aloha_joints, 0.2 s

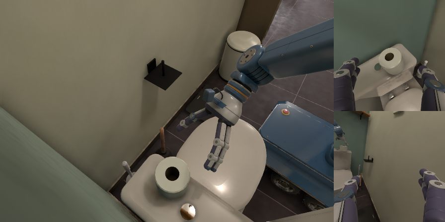R joints 98 41 70 78 -87 -83, 594 -329 902, 52 85 -5, 82 -48 31, 126, tips 0 -75 146, 12 74 147, -12 74 147. L joints 132 75 99 35 67 21, 398 708 839, 8 80 -59, 88 -34 -34, 126, tips 0 75 145, 12 -74 147, -12 -74 147. Torso joints 730. Camera 304 903 1287, 39 -41 -82, -74 -67 -2
[2.305, 1.314, 1.719, 0.605, 1.168, 0.374, 1.00, 0.000, 0.075, 0.145, 0.012, -0.074, 0.147, -0.012, -0.074, 0.147, 1.707, 0.722, 1.225, 1.362, -1.523, -1.449, 1.00, 0.000, -0.075, 0.146, 0.012, 0.074, 0.147, -0.012, 0.074, 0.147, 0.730]

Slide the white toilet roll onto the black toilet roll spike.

[2.319, 1.325, 1.658, 0.678, 1.097, 0.512, 1.00, 0.000, 0.075, 0.145, 0.012, -0.074, 0.147, -0.012, -0.074, 0.147, 1.706, 0.722, 1.225, 1.362, -1.523, -1.449, 1.00, 0.000, -0.075, 0.146, 0.012, 0.074, 0.147, -0.012, 0.074, 0.147, 0.730]
